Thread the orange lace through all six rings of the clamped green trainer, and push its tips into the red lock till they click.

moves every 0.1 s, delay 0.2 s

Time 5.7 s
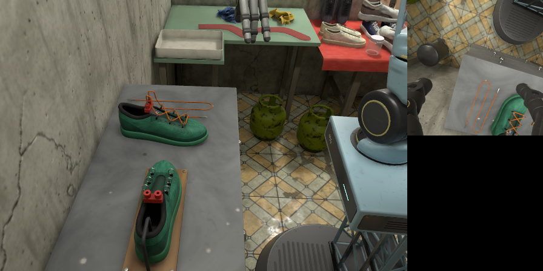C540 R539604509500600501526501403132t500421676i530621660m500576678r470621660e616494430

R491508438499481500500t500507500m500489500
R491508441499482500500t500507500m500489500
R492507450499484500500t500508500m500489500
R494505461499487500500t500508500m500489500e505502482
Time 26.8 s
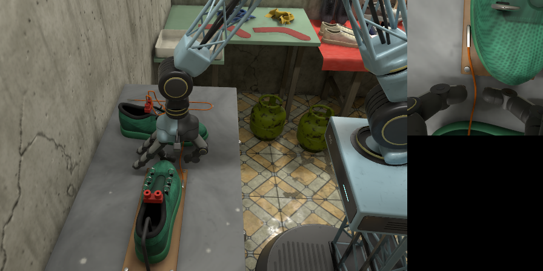C540 R488669421500600500400500501019t500477658i530620661m500519659r470621660e562512427

R500504500t500500499i500504496m500499500r500501499
R500503500t500500501i500504496m500501501
Rt500500501
hold
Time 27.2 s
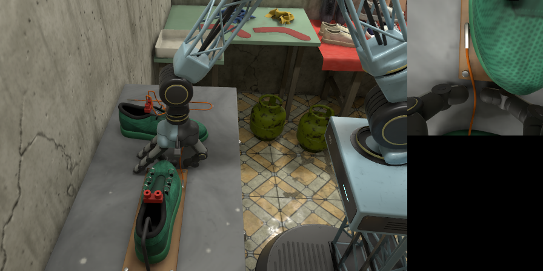C540 R488671421500600500400500502015t500479657i530622659m500517659r470621660e561512427

Rt500499502m500503502r500504497
Rm500502502r500504495
Rt500503501m500498501r500502497
Rt500504501m500496501r500501499
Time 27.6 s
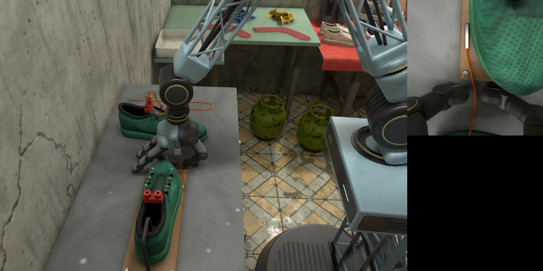C540 R488671421500600500400500502015t500480657i530625657m500518659r470624658e561512427

hold
Rt500504501m500496501
Rt500503501m500496501
Rt500503501m500496501
